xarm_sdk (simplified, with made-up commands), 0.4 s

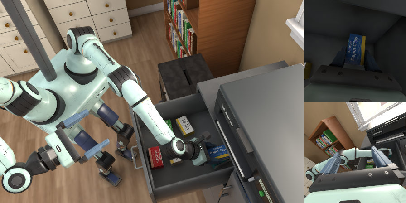R 319 -169 1078, 34 94 -8, 87 -34 -36, 94. L 611 80 718, 54 52 -67, 69 -72 0, 53. Camera 695 -350 1682, -37 45 -81, 85 52 -11
right.set_servo_cartesian([319.2, -168.9, 1078.2, -102.3, -68.6, -8.4])
right.set_gripper_position(850)
left.set_servo_cartesian([611.4, 79.8, 718.4, -179.8, -48.2, 43.7])
left.set_gripper_position(480)

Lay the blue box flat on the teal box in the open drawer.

right.set_servo_cartesian([319.1, -168.9, 1078.1, -102.3, -68.6, -8.3])
left.set_servo_cartesian([620.8, 85.7, 706.7, -180.0, -48.3, 43.8])
left.set_gripper_position(463)
